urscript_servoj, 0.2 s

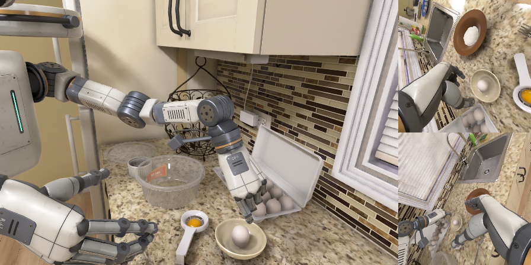R joints 28 19 1 117 -132 81 -97, 513 -95 267, 26 92 -28, 88 -35 -34, 96, tips 15 -12 123, 21 106 124, 4 106 125, -13 107 122, -28 104 102. L joints 73 10 -43 42 43 -75 -41, 642 140 137, 12 41 -90, -60 75 26, 38, tips 15 -10 124, 15 -83 125, 6 -44 74, -10 -40 66, -21 -39 60. Torso joints 674. Camera 710 -327 477, -33 88 -34, 93 36 3
servoj([0.4809, 0.3242, 0.0098, 2.0426, -2.3002, 1.4058, -1.7009]) # right
rq_move(0) # right
set_thumb([0.015, -0.012, 0.123]) # right
set_index([0.021, 0.106, 0.124]) # right
set_middle([0.004, 0.106, 0.125]) # right
set_ring([-0.013, 0.107, 0.122]) # right
set_little([-0.028, 0.104, 0.102]) # right
servoj([1.2694, 0.1740, -0.7449, 0.7380, 0.7482, -1.3095, -0.7181]) # left
rq_move(153) # left
set_thumb([0.015, -0.010, 0.124]) # left
set_index([0.015, -0.083, 0.125]) # left
set_middle([0.006, -0.044, 0.074]) # left
set_ring([-0.010, -0.040, 0.066]) # left
set_little([-0.021, -0.039, 0.060]) # left
set_torso([0.674])

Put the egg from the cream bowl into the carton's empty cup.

servoj([0.5099, 0.3243, 0.0105, 2.0464, -2.2987, 1.4334, -1.6830]) # right
servoj([1.2863, 0.1756, -0.7443, 0.7429, 0.7538, -1.3297, -0.7162]) # left
rq_move(152) # left
set_thumb([0.015, -0.010, 0.125]) # left
set_index([0.015, -0.084, 0.125]) # left
set_ring([-0.010, -0.040, 0.065]) # left
set_torso([0.658])
